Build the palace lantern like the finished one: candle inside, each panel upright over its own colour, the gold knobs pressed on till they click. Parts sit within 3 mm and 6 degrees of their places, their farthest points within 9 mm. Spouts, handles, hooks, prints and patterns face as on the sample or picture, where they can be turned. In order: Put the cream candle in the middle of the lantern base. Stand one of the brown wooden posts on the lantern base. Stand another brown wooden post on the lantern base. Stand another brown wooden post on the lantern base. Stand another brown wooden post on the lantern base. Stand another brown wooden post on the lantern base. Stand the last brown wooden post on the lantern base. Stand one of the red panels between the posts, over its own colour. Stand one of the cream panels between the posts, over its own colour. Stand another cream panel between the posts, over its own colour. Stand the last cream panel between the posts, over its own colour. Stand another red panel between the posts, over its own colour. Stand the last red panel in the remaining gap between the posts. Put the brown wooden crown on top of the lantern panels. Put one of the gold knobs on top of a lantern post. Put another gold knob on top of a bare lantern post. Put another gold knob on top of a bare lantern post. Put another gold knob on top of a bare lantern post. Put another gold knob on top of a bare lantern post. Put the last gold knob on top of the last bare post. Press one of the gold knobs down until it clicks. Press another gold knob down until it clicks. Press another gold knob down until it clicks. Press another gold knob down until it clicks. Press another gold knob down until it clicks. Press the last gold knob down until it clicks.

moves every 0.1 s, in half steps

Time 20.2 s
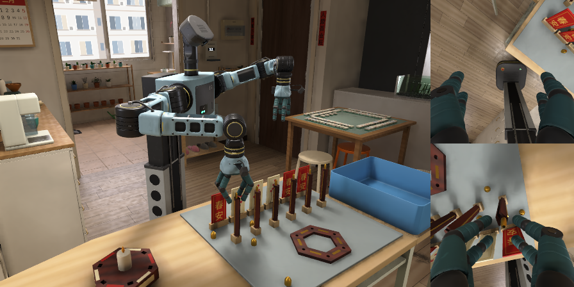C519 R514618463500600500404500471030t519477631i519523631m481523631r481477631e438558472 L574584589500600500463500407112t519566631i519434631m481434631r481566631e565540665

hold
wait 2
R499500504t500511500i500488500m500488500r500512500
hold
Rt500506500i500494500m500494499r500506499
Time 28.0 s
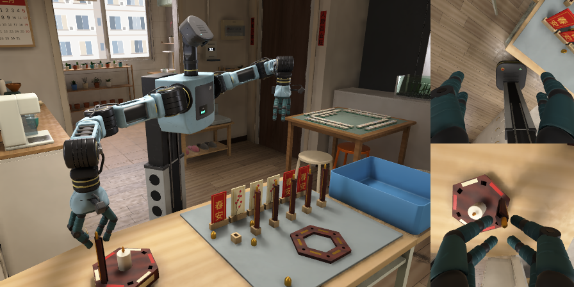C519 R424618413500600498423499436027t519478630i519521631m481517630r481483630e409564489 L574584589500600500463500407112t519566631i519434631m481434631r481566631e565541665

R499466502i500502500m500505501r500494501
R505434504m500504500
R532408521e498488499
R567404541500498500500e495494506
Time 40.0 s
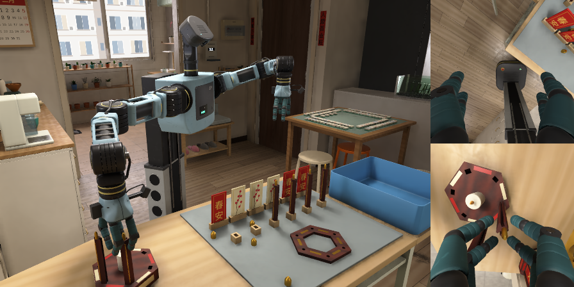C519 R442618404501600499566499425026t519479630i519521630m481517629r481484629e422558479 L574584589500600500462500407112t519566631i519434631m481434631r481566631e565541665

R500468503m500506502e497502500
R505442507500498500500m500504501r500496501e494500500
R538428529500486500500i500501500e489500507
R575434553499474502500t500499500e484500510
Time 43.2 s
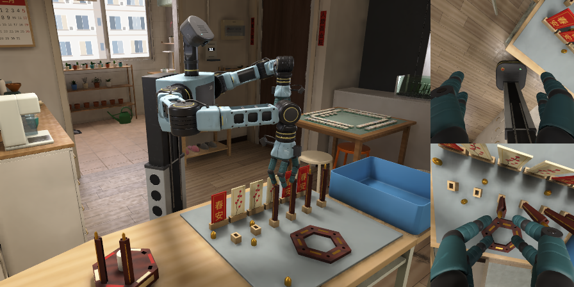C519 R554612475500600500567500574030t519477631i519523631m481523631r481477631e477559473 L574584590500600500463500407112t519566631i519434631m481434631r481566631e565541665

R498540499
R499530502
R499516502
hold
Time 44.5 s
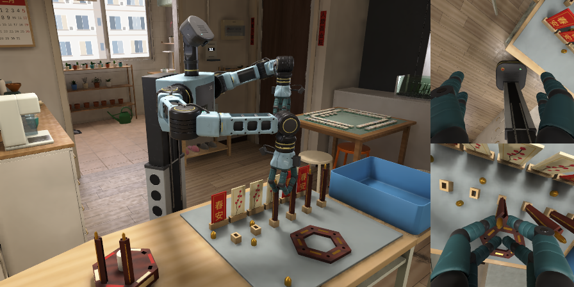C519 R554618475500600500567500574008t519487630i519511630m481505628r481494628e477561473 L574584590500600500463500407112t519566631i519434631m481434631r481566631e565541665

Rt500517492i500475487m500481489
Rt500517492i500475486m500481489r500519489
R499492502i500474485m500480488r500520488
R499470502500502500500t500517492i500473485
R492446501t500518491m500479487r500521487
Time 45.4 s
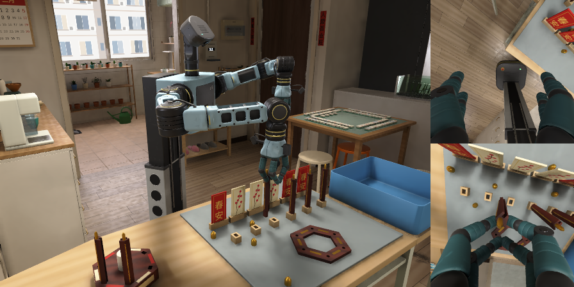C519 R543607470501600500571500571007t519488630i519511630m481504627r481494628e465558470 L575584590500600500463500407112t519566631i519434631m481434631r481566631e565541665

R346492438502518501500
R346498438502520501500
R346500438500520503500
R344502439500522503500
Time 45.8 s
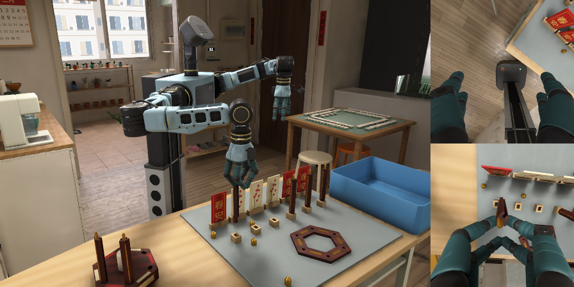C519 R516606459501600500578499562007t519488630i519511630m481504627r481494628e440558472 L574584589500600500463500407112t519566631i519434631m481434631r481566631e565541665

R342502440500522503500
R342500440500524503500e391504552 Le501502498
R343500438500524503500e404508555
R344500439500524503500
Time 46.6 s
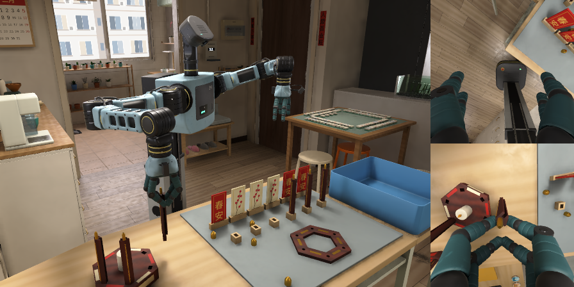C519 R461607436501600500593499537007t519488630i519511630m481504627r481494628e407558491 L574584589500600500463500407112t519566631i519434631m481434631r481566631e566541665

R343500438499522502500e473504529
R343500438499520502500e483500520
R346500441499518502500e491498511
R356500444499516502500e500496497
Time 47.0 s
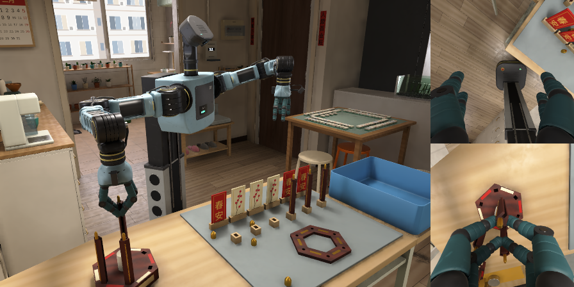C519 R434607425501600501597499526007t519488630i519511630m481504627r481494628e403558495 L574584589500600500463500407112t519566631i519434631m481434631r481566631e566541665

R377500454497514503500e508496491
R402498464497510503500
R440498478
R471498491
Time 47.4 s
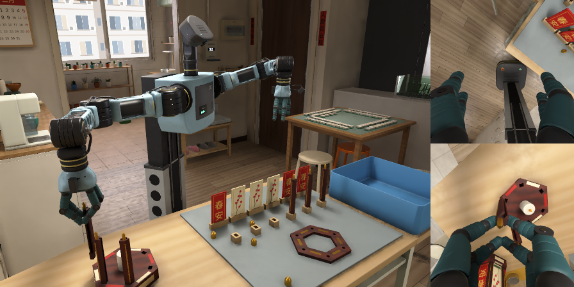C519 R416607418501600500598499519007t519488630i519511630m481504627r481494628e405558494 L574584589500600500462500407112t519566631i519434631m481434631r481566631e566541665

hold
R496498502
hold
R500500503
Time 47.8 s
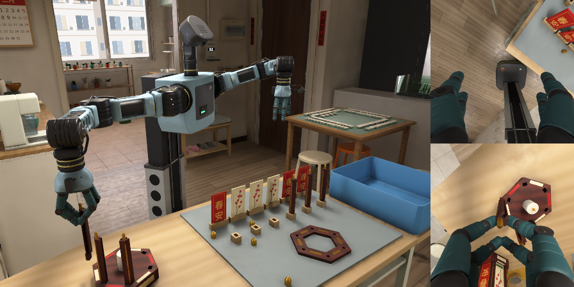C519 R415607417500600500598500519007t519488630i519511630m481504627r481494628e405558494 L574584590500600500463500407112t519566631i519434631m481434631r481566631e566541665

R512504502
R524508502
R531510500
R530512502
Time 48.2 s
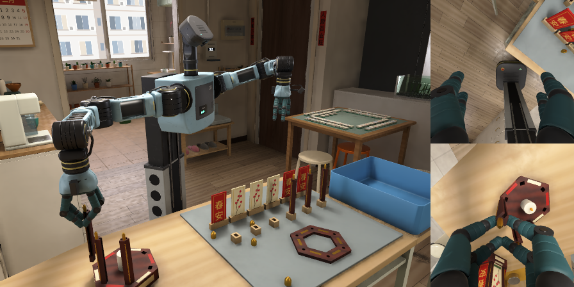C519 R418609417500600500598500519007t519488630i519511630m481504627r481494628e405558493 L574584589500600500463500407112t519566631i519434631m481434631r481566631e566541665

R521514502
R513514503
R506510502
R500508503
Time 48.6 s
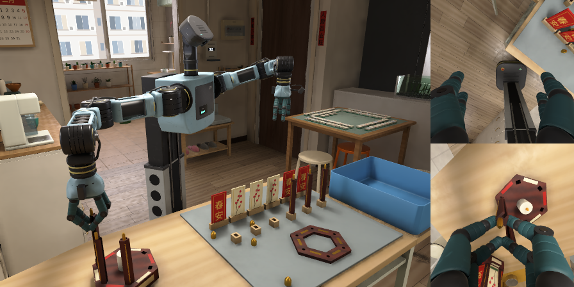C519 R422611417500600500598500519007t519488630i519511630m481504627r481494628e406558492 L574584589500600500463500407112t519566631i519434631m481434631r481566631e566541665

R499510504
R499512504
hold
hold
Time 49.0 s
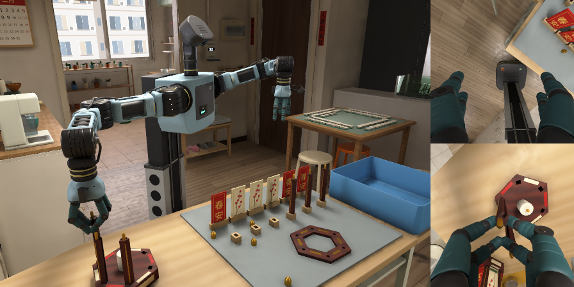C519 R422613417500600500598500519007t519488630i519511630m481504627r481494628e406558493 L574584590500600500463500407112t519566631i519434631m481434631r481566631e566541665

R499502502
hold
hold
R497506500503500500500
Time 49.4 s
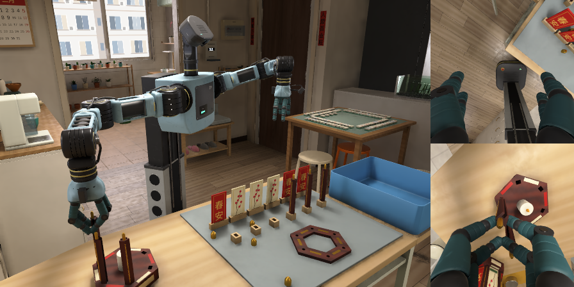C519 R422613417500600500598500519007t519488630i519511630m481504627r481494628e406558492 L574584590500600500463500407112t519566631i519434631m481434631r481566631e566541665

R498510499
R498514499
R498518499
R499520502
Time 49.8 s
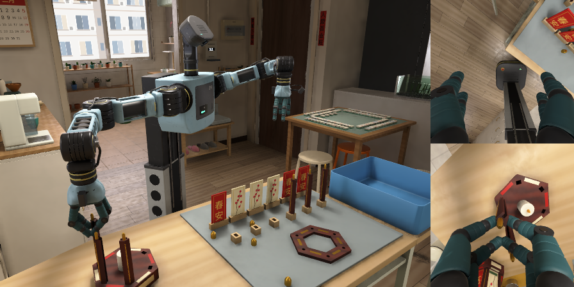C519 R422615417500600501598500519006t519488629i519511630m481504627r481494628e407559491 L575584590500600500463500407112t519566631i519434631m481434631r481566631e566541665

R499520502
R497520500
R497520500
R497516500
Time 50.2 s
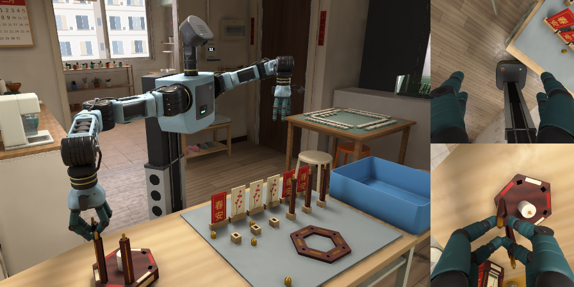C519 R422618417500600502598500519006t519489629i519511630m481504627r481494628e407559491 L574584590500600500463500407112t519566631i519434631m481434631r481566631e566541665

R499512502
hold
R499508502500500500500
hold
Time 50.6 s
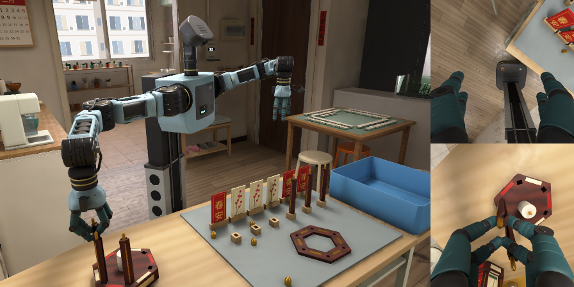C519 R422618417500600502598499519006t519489629i519511630m481504627r481494628e407559491 L574584590500600500463500407112t519566631i519434631m481434631r481566631e566541665

hold
hold
R496502502t500509496i500485493m500489494r500511494e497506503
R496498502t500499500i500501500m500499500r500499500e497508503 Le499496502
Rt500498500i500502500m500502500r500498500
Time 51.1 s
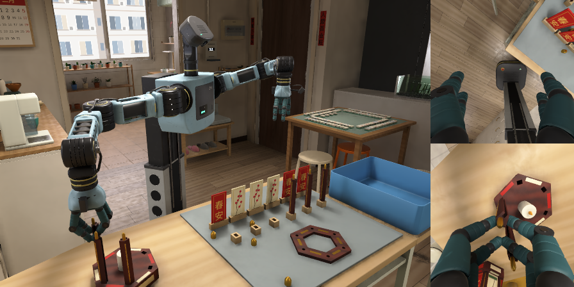C519 R422618417500600502598500519008t519488629i519512630m481505628r481493628e407560491 L575584590500600500462500407112t519566631i519434631m481434631r481566631e566541665

Rt500496500i500504500m500504500r500496500
Rt500492501i500507500m500511501r500491501
Rt500491501i500509500m500512502r500490502
Rt500494501i500507500m500512502r500490502
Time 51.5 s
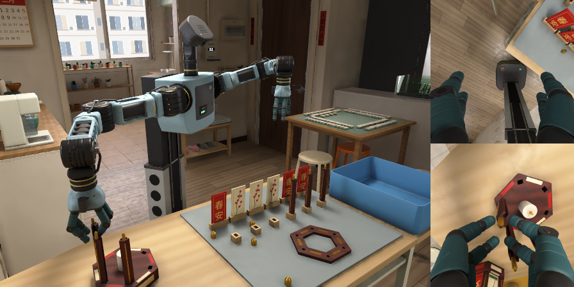C519 R421618417500600502598500519021t519481630i519518630m481513629r481486629e407560491 L574584589500600500463500407112t519566631i519434631m481434631r481566631e565541665

R500492503t500496501i500505501m500509502r500492502
R500466503m500506502
R506434505m500504501r500496501
R531410519500496500500
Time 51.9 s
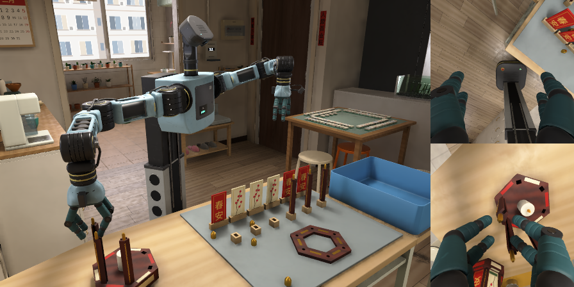C519 R422613417500600501598499519030t519477631i519523631m481521631r481479631e407559491 L574584589500600500463500407112t519566631i519434631m481434631r481566631e565541665

R567404536500494500500e496486505
R604428554500490500500m500501500e496494505
R630458566500486500500e499502502
R645484573500484500500e508502491
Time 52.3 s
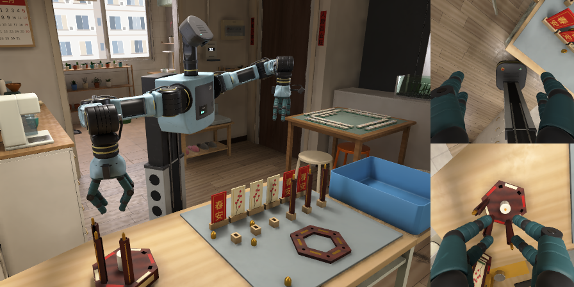C519 R438600424500600501597500524030t519477631i519523631m481523631r481477631e406557492 L574584590500600500463500407112t519566631i519434631m481434631r481566631e565541665

R651496575501482498500e518500481
R653500576501482498500e527504471
R653500576501480498500
R653500576501480498500
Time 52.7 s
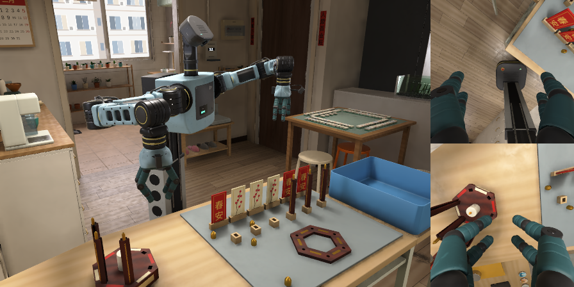C519 R465600437499600500594501535030t519477631i519523631m481523631r481477631e410557488 L574584589500600500463500407112t519566631i519434631m481434631r481566631e565541665

R653502576501478498500
R653502576501478498500
R653502576501478498500
R653500576500478497500
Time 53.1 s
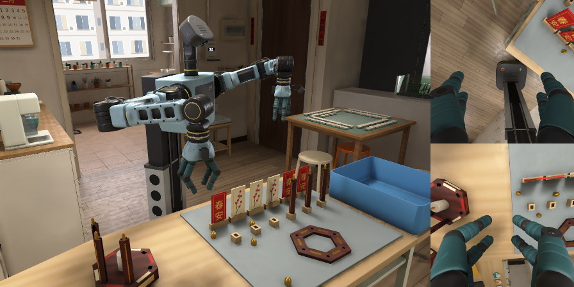C519 R492600449498600500588501547030t519477631i519523631m481523631r481477631e423557479 L574584589500600500463500407112t519566631i519434631m481434631r481566631e565541665

R653500579500478497500
R653500579500478497500
R653500576500478497500
R653502576501478498500e643500479 Le500500500
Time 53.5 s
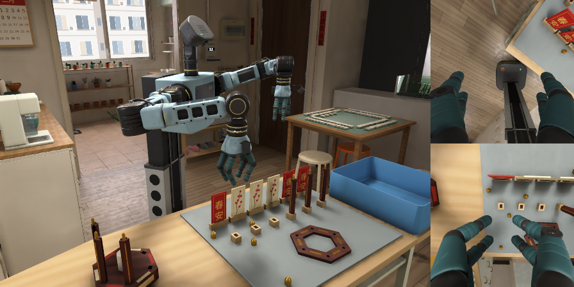C519 R519601462499600500581501558030t519477631i519523631m481523631r481477631e444557471 L574584589500600500463500407112t519566631i519434631m481434631r481566631e565541665

R653502576501478498500e650496493
R653500576500480497500
R651500578500482497500
R651502578500484497500
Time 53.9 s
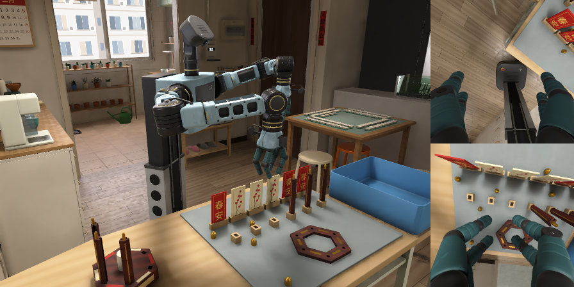C519 R546601475499600500574501568030t519477631i519523631m481523631r481477631e470557471 L574584589500600500462500407112t519566631i519434631m481434631r481566631e565541665

R645508576498484496500
R619524561497488497500
R585536545497492497500
R546530526
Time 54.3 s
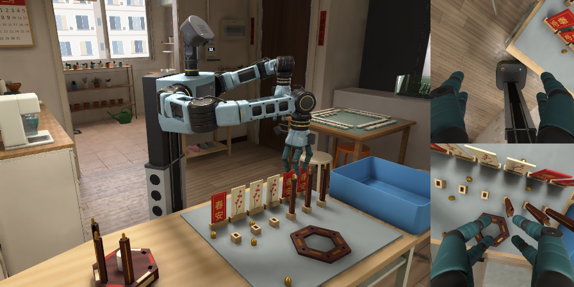C519 R568605485499600500568501573030t519477631i519523631m481523631r481477631e492557480 L575584590500600500462500407112t519566631i519434631m481434631r481566631e565541665

R517516511500498497500
hold
hold
R499500502
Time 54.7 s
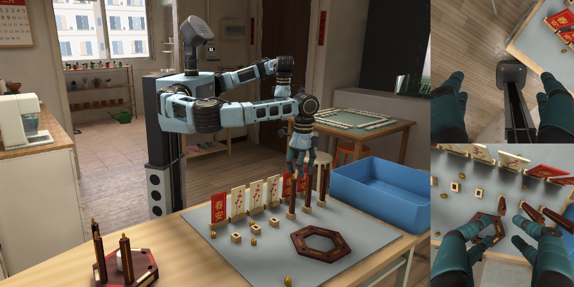C519 R570607487500600500568500574030t519477631i519523631m481523631r481477631e494558481 L574584590500600500463500407112t519566631i519434631m481434631r481566631e565541665

hold
hold
hold
R497500500
hold
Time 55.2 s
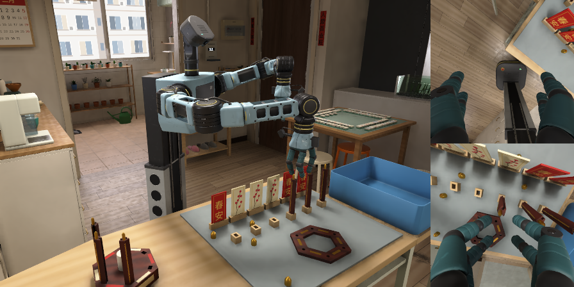C519 R571607487500600500568500574030t519477631i519523631m481523631r481477631e494558481 L574584590500600500463500407112t519566631i519434631m481434631r481566631e565541665

hold
hold
R497524500
R498548499500502500500
R498560499
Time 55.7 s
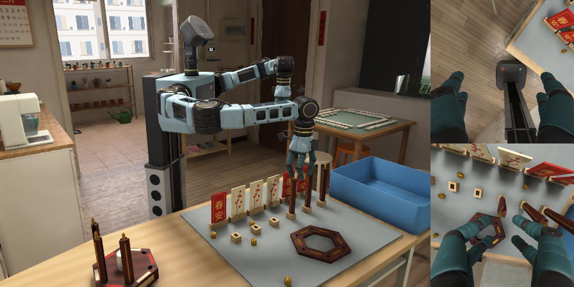C519 R570611486500600500568501574030t519477631i519523631m481523631r481477631e494560481 L574584590500600500463500407112t519566631i519434631m481434631r481566631e565541665

R500550497
R498532499
hold
hold
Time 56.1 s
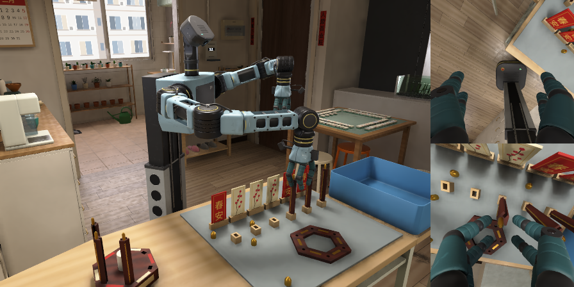C519 R571618486500600500568500573030t519477631i519523631m481523631r481477631e494562481 L575584590500600500463500407112t519566631i519434631m481434631r481566631e565541665

hold
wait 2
R499500502t500512500i500488500m500488500r500512500
Rt500503499i500495499m500495499r500505499
Rt500510497i500484495m500485495r500516495
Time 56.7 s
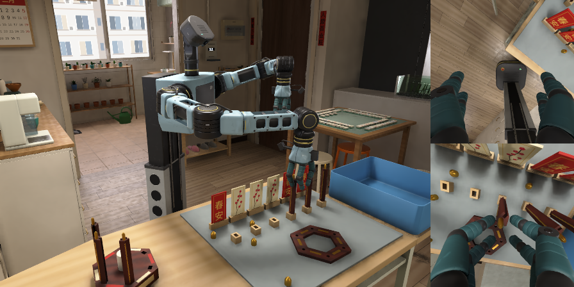C519 R571618486500600500568500573018t519484631i519517631m481517631r481483631e494563481 L575584590500600500463500407112t519566631i519434631m481434631r481566631e565541665

R496500502t500505500i500494500m500495500r500505500
Rt500503501i500497501m500497501r500503501
Rt500496501i500505502m500500502r500500502
Rt500502499i500495498m500497499r500503499
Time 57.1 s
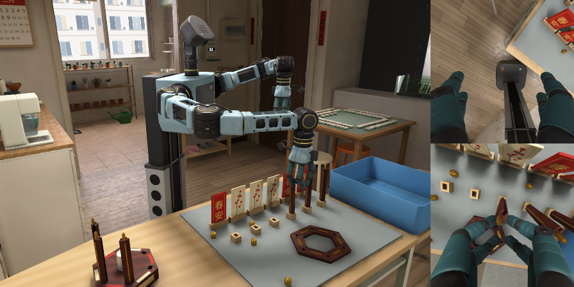C519 R570618486500600500568500573012t519486631i519513631m481512631r481488631e494563481 L574584590500600500463500407112t519566631i519434631m481434631r481566631e565541665

Rt500510496i500485494m500487494r500513494
R499498502t500515494i500479490m500482491r500518491
R499494502t500511496i500485494m500489495r500511495
R499472502r500509496
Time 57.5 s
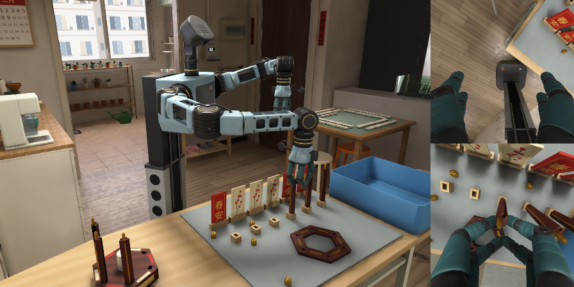C519 R571618486500600500568500573008t519487630i519511630m481506628r481494628e494563481 L575584590500600500463500407112t519566631i519434631m481434631r481566631e565541665

R493450499500498500500i500484493m500491496
R466436484500484500500t500510496r500510495
R432438466500468500500t500511496i500483492m500490495r500511495
R398458448500448500500t500512495i500481491m500488494r500512494
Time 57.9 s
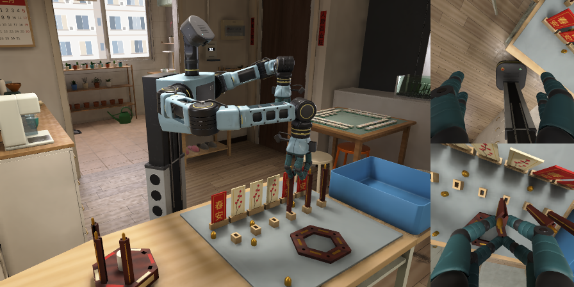C519 R566609483500600500562500579008t519487630i519512630m481506628r481495628e489559478 L575584590500600500463500407112t519566631i519434631m481434631r481566631e565541665

R375478434500434500500t500514494i500478489m500485492r500515492
R363492426502420501500t500516493i500475487m500482490r500518490
R359498425500412503500t500518492i500473485m500480488r500520488
R360500427500404503500t500519491i500471483m500478487r500522486
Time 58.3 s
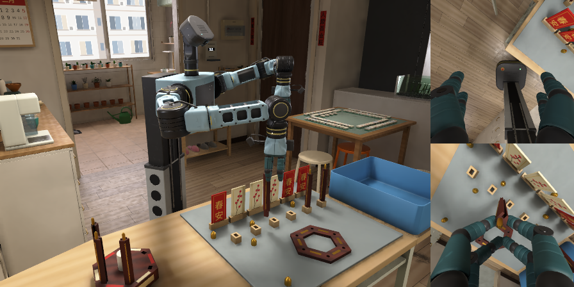C519 R543606471501600500521500598007t519488630i519511630m481506628r481495628e466559471 L574584589500600500463500407112t519566631i519434631m481434631r481566631e565541665

R360500427499400502500
R360500427499398502500
R359500428499396502500
R359500428500394503500
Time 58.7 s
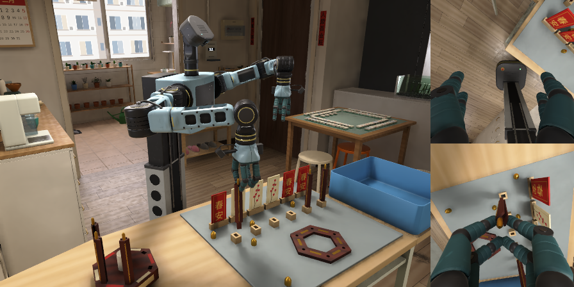C519 R519606457501600500461501592007t519488630i519511630m481505628r481495628e443558471 L574584589500600500463500407112t519566631i519434631m481434631r481566631e565541665

R360500427500396503500
R360500427499398502500e406494533
R362500428499400502500e414500537
R362500428499402502500
